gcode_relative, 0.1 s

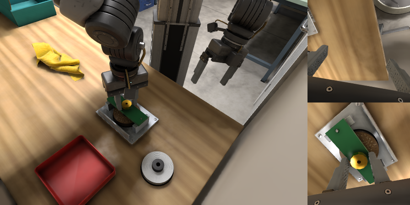R 386 -199 74, 0 0 -100, 41 -91 0, 37. L 319 59 117, 18 -24 -95, -26 92 -28, 110. Camera 746 -163 514, -64 8 -77, 3 100 8

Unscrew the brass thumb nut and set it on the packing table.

T1 G91 G1 X0.0 Y0.0 Z0.0 A0.0 B0.1 C-11.8 S37.3
